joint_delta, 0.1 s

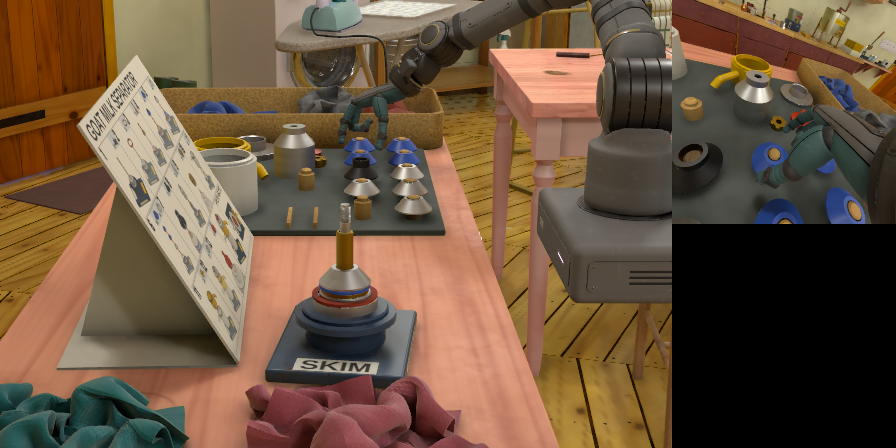R joints 95 51 53 92 -5 25 -19, 442 -360 881, 23 34 -91, 84 -55 0, 43, tips 13 1 105, 13 77 105, 5 37 62. Torso joints 510. Base. Camera 466 1541 1343, 1 -95 -31, -100 -1 0

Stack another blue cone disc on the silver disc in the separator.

R488526483499491479491500t500500500i500500500m500500500 B500500500
